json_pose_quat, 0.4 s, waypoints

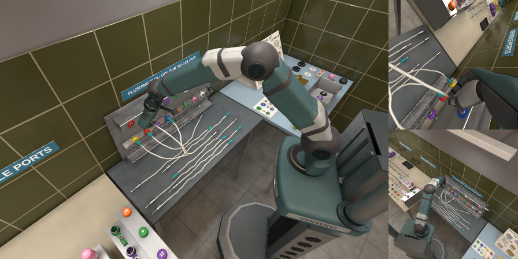R 688 -50 287, 7 -55 -83, 57 71 -42, 0, tips 13 40 125, 16 56 126, 7 45 63. Base. Camera 334 516 983, 18 -63 -75, -96 -28 1
{"arm": {"position": [0.688, -0.050, 0.287], "rotation": [0.116, 0.276, 0.916, -0.266], "gripper": 0.000, "thumb": [0.013, 0.040, 0.125], "index": [0.016, 0.056, 0.126], "middle": [0.007, 0.045, 0.063]}, "base": [0.000, 0.000, 0.000]}

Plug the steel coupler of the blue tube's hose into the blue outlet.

{"arm": {"position": [0.682, -0.047, 0.288], "rotation": [0.117, 0.276, 0.916, -0.266], "thumb": [0.016, 0.052, 0.121], "index": [0.018, 0.043, 0.121], "middle": [0.007, 0.046, 0.063]}}
